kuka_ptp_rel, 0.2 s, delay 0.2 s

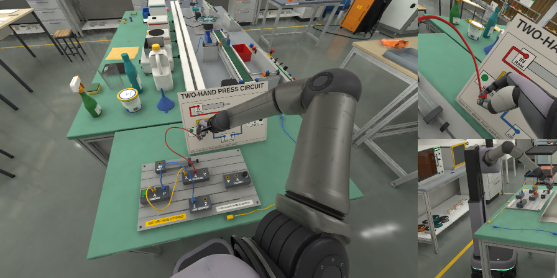R joints 130 45 16 107 59 11 -82, 533 -189 123, -1 36 -93, 99 -11 -5, 1, tips 13 31 104, 13 51 105, 6 38 53, -9 36 47. Torso joints 823. Base. Camera 119 -35 669, 56 -27 -79, -44 -90 0

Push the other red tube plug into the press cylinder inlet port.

PTP_REL {A1 -11.48, A2 1.43, A3 12.76, A4 -2.10, A5 -5.88, A6 -0.78, A7 3.93}
GRIP(0.0)
